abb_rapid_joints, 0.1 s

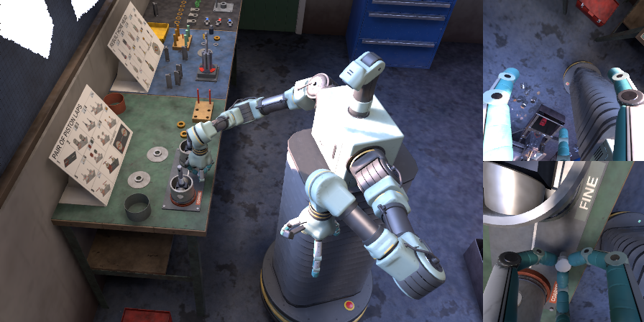R joints 44 34 -43 96 102 -136 -55, 507 -250 27, 3 -3 -100, -83 56 -5, 20, tips 0 -19 132, 16 7 131, -16 8 131. L joints 136 73 -99 123 -117 147 -49, 304 368 385, 0 0 -100, 72 -70 0, 142, tips 0 82 147, 71 -41 147, -71 -41 147. Torso joints 389. Base. Camera 660 926 1390, -18 -65 -73, -97 25 2
T_ROB_R: MoveAbsJ [44.1,33.8,-43.1,96.3,101.9,-136.2,-54.7], vmax, fine, tool0;
T_ROB_R: g_MoveTo 19.6;
T_ROB_R: Set_thumb [0.0,-18.8,132.1];
T_ROB_R: Set_index [15.6,7.4,131.4];
T_ROB_R: Set_middle [-15.5,7.6,131.4];
T_ROB_L: MoveAbsJ [136.5,73.4,-98.5,122.9,-117.3,146.8,-48.6], vmax, fine, tool0;
T_ROB_L: g_MoveTo 142.1;
T_ROB_L: Set_thumb [0.0,82.0,146.6];
T_ROB_L: Set_index [71.1,-41.0,146.5];
T_ROB_L: Set_middle [-71.1,-41.0,146.5];
Set_torso [389.3];
Set_base [0.0,0.0,0.0];

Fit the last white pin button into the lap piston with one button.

T_ROB_R: MoveAbsJ [44.1,33.7,-43.1,96.2,101.8,-136.2,-54.8], vmax, fine, tool0;
T_ROB_R: g_MoveTo 23.3;
T_ROB_R: Set_thumb [0.0,-21.7,132.2];
T_ROB_R: Set_index [17.3,8.6,131.6];
T_ROB_R: Set_middle [-17.2,8.6,131.6];
